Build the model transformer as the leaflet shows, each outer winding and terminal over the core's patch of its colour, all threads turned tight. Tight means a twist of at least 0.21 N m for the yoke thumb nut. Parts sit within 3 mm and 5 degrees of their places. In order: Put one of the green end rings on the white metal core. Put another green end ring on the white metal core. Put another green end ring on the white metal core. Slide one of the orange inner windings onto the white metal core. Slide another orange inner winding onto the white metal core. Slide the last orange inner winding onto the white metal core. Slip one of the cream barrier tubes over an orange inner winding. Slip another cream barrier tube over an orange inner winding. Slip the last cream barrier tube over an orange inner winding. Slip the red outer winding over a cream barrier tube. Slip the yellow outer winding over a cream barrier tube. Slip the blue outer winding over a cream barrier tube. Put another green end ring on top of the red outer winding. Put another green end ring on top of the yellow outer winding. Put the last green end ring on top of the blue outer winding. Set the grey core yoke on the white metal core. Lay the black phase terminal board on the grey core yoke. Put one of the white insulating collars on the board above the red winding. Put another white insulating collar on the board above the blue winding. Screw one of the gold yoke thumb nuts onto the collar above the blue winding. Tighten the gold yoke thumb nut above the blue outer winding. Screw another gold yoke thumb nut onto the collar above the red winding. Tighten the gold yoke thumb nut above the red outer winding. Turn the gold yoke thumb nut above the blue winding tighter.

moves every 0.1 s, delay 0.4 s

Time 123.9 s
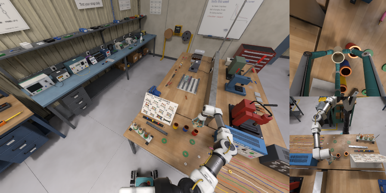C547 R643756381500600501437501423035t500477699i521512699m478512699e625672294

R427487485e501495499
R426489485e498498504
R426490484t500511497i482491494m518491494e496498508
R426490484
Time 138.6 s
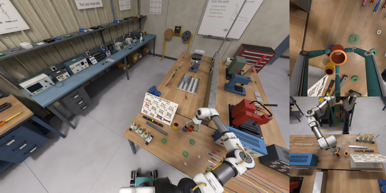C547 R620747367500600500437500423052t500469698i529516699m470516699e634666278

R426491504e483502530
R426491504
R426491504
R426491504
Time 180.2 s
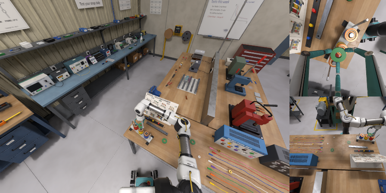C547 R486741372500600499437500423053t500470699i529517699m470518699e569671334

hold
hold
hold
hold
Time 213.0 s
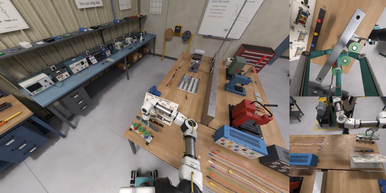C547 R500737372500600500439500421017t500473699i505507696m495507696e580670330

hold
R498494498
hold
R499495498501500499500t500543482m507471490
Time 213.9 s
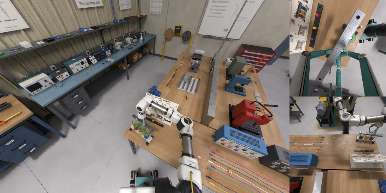C547 R492731370500600499437499422017t500473699i505507696m495507696e572667333

R488496485
R486497483
R486497482
R488498485
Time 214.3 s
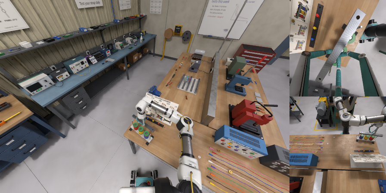C547 R491731369500600500437500422017t500473699i505507696m495507696e572667333

R491499489
R495499493
R498499496
R499500497
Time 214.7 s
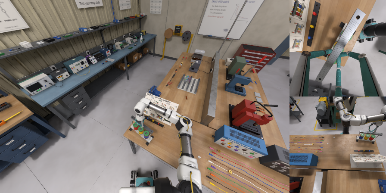C547 R488731365500600500437500422017t500473699i505507696m495507696e570667334

R499500498
R499501498
R499502498t500544481i494472491
R499502498
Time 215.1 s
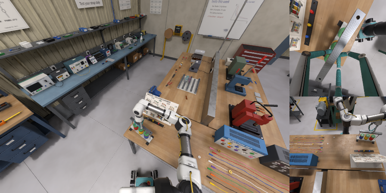C547 R486733363500600500437500422017t500473699i505507696m495507696e569668334

R499502498
R499500499
R499499499
hold
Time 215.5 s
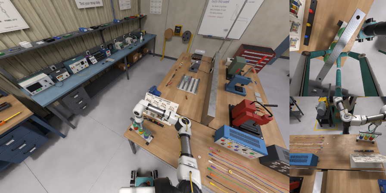C547 R486734363500600500437500422017t500473699i505507696m495507696e570669334

hold
hold
hold
hold
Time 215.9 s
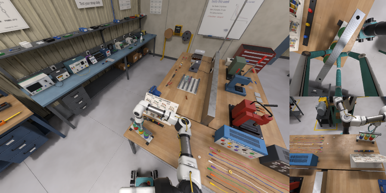C547 R486736363500600500437500422017t500473699i505507696m495507696e570670333

hold
R499495497
hold
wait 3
R498497498
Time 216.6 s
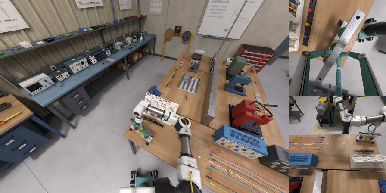C547 R486737363500600500437500422017t500473699i505507696m495507696e570670333

R498500498
R499502498
R499502498
R499502498
R499502498
R499503498
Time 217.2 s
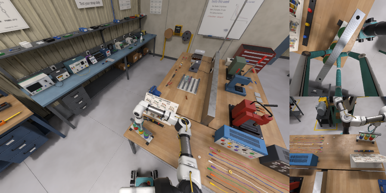C547 R486737363500600500437500422017t500473699i505507696m495507696e570670333

R499503499
R499503499
R499502498
R499502498
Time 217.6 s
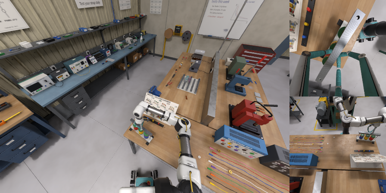C547 R486740363500600500437500422017t500473699i505507696m495507696e570672333

R499502498
R499502498
R499503498
R499503498
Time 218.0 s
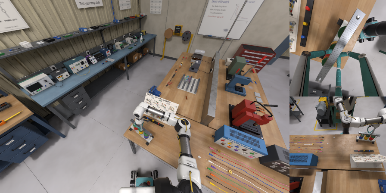C547 R486742363500600500437500422017t500473699i505507696m495507696e570673333

R499503498
R499503499
R499502499
R499502498
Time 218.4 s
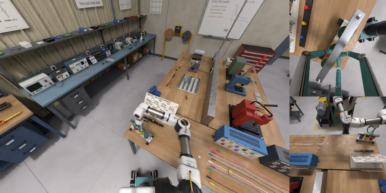C547 R486745363500600500437500422017t500473699i505507696m495507696e570674333

R499502498
hold
hold
hold
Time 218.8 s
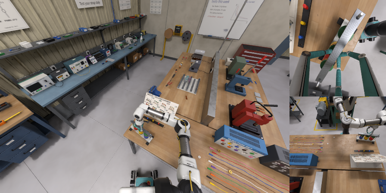C547 R486747363500600500437500422017t500473699i505507696m495507696e570675333

R499495498
hold
hold
hold
R499499499500500500500t500527491i492488495m508488495
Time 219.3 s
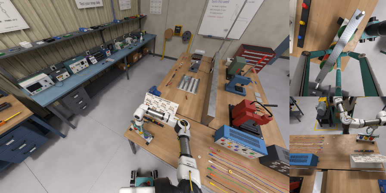C547 R486748363500600500437500422017t500473699i506507696m495507696e570676333

Rt500505499i499497499m501497499
Rt500499500i501500500m499500500
Rt500498500i502500500m498500500
R499499499t500499500i502500500m498500500
Rt500498500i503500500m497500500
Rt500493500i513505501m487505501
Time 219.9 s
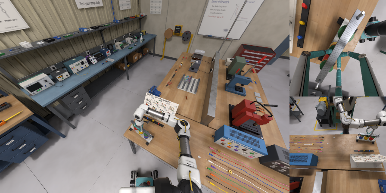C547 R486748363500600500437500422020t500471699i506508696m494508696e570676333

Rt500490500i523509502m477509502
Rt500494501i518507503m482507503
Rt500499501
R499497498t500500501i504502501m496502501
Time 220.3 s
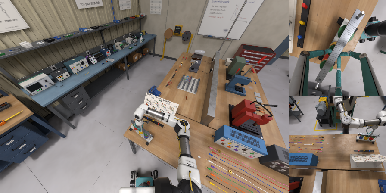C547 R486748363500600500437500422025t500468699i509509696m492509696e570676333

R499494498t500501500
R499486499t500502499m498501500
R500474500
R503466504t500504500i496498500m504497500
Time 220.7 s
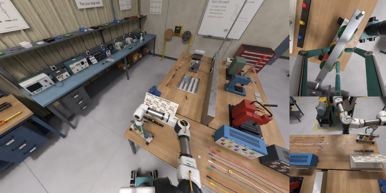C547 R486748363500600500437500422058t500461700i530517699m471517699e570676333

R510465510500499500500t500509500i491495500m509495500
R518472519500497500500t500511500i490494500m510494500
R527487529500496500500t500511500i492495500m504497500
R534504536500495500500t500504500m504497500
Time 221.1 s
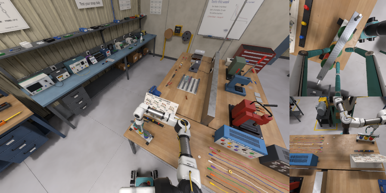C547 R486744364500600500437500422059t500463699i531518699m469518699e570674333

R538519540501495500500t500499500i500499500m501500500
R539529540501495500500t500505499i493496498m508495498
R539534540501495500500t500501500i499500500m501500500
R539537539500496499500t500503499i496498499m504498499
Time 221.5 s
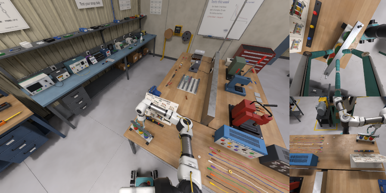C547 R494737372500600500440500420034t500477699i520511699m479512699e574670333

R538538540500496499500t500500501i503501501m498501501
R538539540501495499500i502501501
R537539539501495500500t500500501m498501501
R535538536501495500500
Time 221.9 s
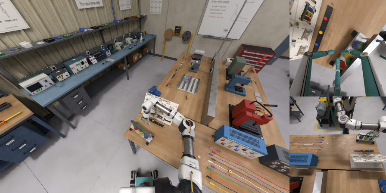C547 R505745383500600500444499417027t500478699i516510699m483510699e577672332

R531536531
R525532524501497500500
R517524517
R510516509
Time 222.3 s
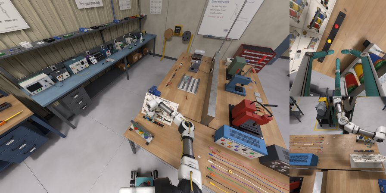C547 R518759397500600499449499414029t500479700i518511700m482510699e576678331

R504508504
hold
R499500500
hold
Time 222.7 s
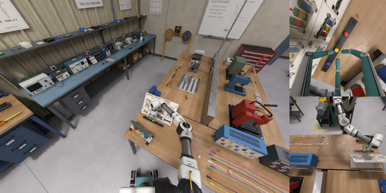C547 R524768404500600499451499413029t500479700i518511700m482510699e574681331

hold
R499501499
R499505499
R499511499
R499516498
